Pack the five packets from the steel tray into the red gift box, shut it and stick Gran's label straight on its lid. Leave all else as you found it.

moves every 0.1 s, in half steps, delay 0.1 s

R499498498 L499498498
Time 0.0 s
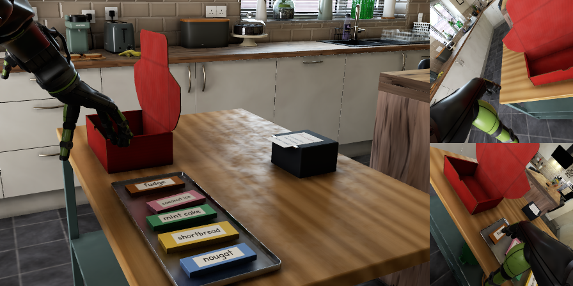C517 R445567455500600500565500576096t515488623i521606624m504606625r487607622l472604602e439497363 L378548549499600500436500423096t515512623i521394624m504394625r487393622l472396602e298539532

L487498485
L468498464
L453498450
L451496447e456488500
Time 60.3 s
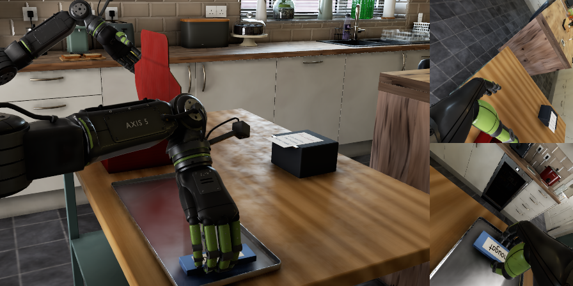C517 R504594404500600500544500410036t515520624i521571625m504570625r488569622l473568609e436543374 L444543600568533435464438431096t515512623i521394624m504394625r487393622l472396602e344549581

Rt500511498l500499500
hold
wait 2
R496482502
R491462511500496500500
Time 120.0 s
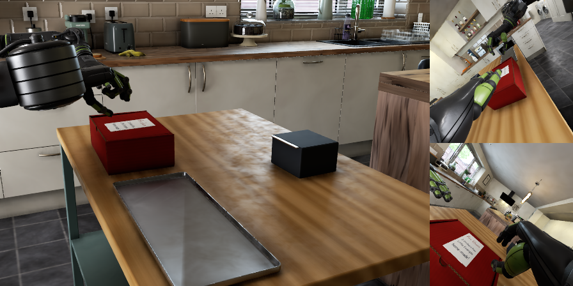C517 R445559509546579540560439552036t515521625i524573625m507572626r490540566l479540559e443525409 L413572576518595475444531577030t555396574i527357597m504346602r482355598l460377585e324538586

hold
hold
hold
hold
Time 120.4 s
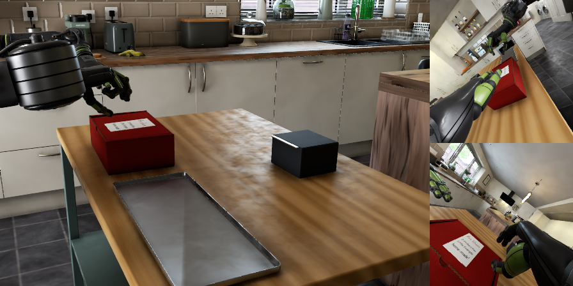C517 R445559509546579540560439552036t515521625i524573625m507572626r490540566l479540559e443525409 L413572576518595475444531577030t555396574i527357597m504346602r482355598l460377585e324538586

done
